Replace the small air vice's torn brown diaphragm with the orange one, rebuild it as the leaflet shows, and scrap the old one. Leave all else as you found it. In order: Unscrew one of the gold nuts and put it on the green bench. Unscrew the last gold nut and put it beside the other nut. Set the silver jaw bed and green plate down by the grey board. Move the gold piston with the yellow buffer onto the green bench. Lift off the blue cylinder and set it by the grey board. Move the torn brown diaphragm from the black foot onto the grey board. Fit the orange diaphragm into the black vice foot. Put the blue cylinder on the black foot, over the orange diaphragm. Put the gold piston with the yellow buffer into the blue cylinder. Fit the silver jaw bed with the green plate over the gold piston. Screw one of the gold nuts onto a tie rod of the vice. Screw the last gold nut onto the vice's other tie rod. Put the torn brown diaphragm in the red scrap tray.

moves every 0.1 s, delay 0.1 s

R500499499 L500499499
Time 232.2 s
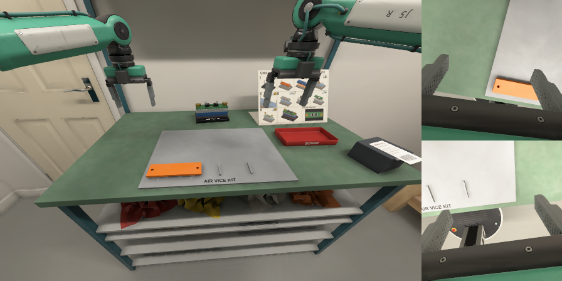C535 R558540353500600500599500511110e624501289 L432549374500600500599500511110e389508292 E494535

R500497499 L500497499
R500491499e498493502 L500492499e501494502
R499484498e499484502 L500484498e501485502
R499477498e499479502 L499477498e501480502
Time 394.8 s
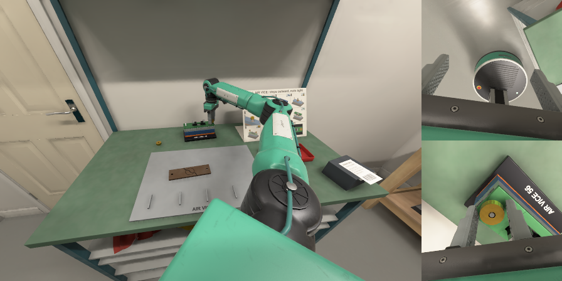C536 R502605444500600500478500402037e565559375 L342549263500600500552500585110e380508179 E442536

R501498498499445500500
R501498499499445500500
R500499499500445500500e497497501 Le500501503
R500499499500444500500
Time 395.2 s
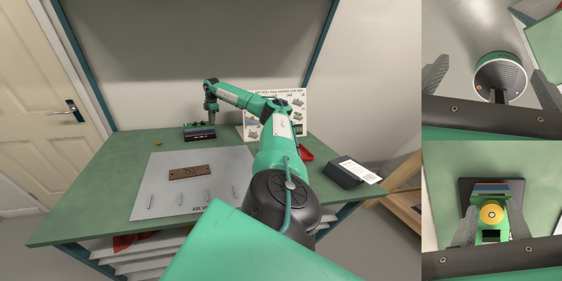C536 R502605444500600500558500418037e565559375 L342549263500600500552500585110e380508179 E442536

R500498498499445501500
R501499498499445500500
R501499499500445500500
R500498499500444500500
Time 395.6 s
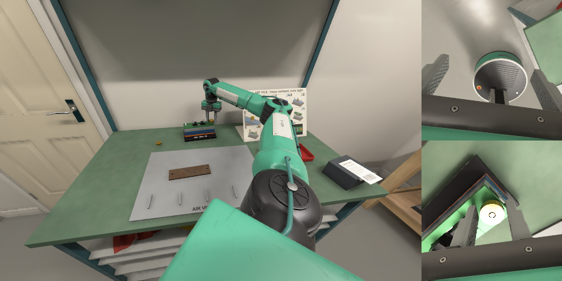C536 R502605444500600500597500477037e565559375 L342549263500600500552500585110e380508179 E442536

R500498498500445500500
R500498498500457500500
R501499499500480500500
R501499499500495500500
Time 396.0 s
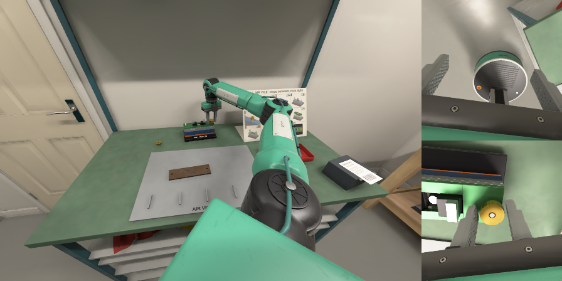C536 R502605444500600500584500554037e565559375 L342549263500600500552500585110e380507179 E442536

hold
R500498498500500500463
hold
hold
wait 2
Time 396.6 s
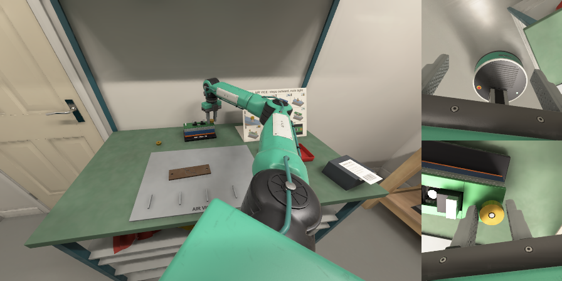C536 R502605444500600500583500556034e565559375 L342549263500600500552500585110e380508179 E442536

hold
R500498499500513500500
R500498499500535500500e497497501 Le500501503
R500498499501550500500
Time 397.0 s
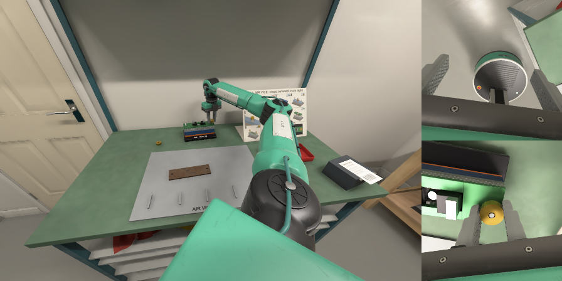C536 R502605444500600500590500543029e565559375 L342549263500600500552500585110e380507179 E442536

R500498499501555500500
R500498499501555500500
R500498499501555500500
R500498499501556499500
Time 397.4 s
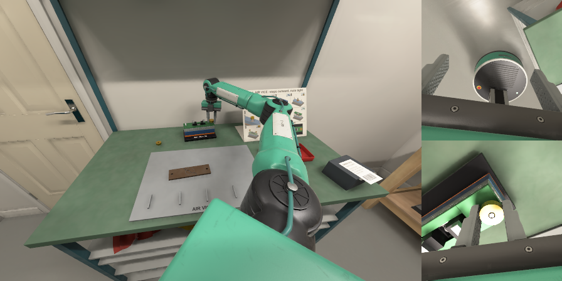C536 R502605444500600500593500463029e565559375 L342548263500600500552500585110e380507179 E442536

R500498499501555499500
R500498499501555500500e497498500
R500498499500556500500
R500498499500555500500
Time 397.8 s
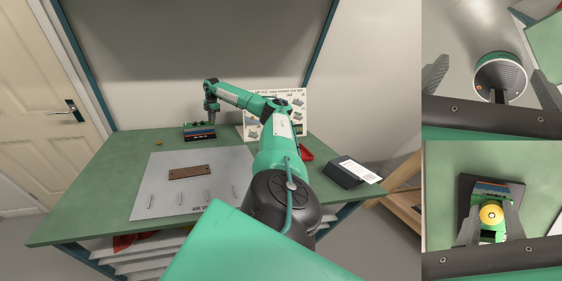C536 R502605444500600500534500406029e565559375 L342548263500600500552500585110e380507179 E442536

R500498499501555500500
R500498499501555500500
R500498499501555500500
R500498499501555499500e497498500
